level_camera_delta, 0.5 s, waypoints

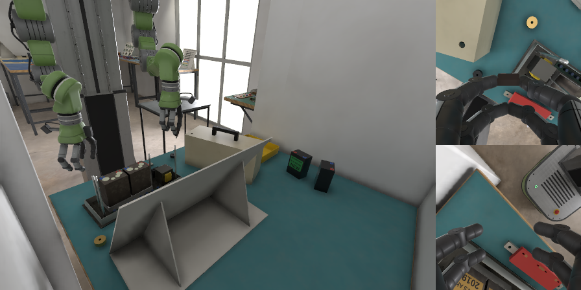R -434 403 602, 0 100 0, -9 0 100, 60, tips 18 -37 138, 18 38 138, -18 38 139, -18 -38 139. L -154 314 735, 0 100 -1, -16 -1 -99, 22, tips 19 18 145, 18 -19 146, -18 -5 140, -18 5 140. Base. Camera 494, 3 45 89, 100 -7 0

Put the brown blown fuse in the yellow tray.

R500500501500500500499t500501500i500499500m500500500r500500500 L629480588501383500486t500464478i500549466m500532477r500468477 B500500500
